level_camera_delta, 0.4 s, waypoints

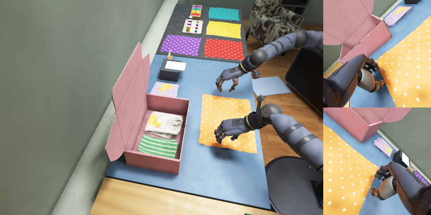R 334 718 790, 1 100 0, -99 1 14, 34, tips 15 22 124, 21 71 125, 4 72 125, -13 72 122, -28 74 109. L 274 718 491, 1 100 0, 97 -1 -26, 34, tips 15 -22 124, 21 -71 125, 4 -72 126, -13 -72 122, -28 -74 109. Base. Camera 1588, 0 73 68, 100 1 0

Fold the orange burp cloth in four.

R517506496500500503501t500500500i500500500m500500500r500500500l500500500 L518506496500499503501t500500500i500500500m500500500r500500500l500500500 B500500500
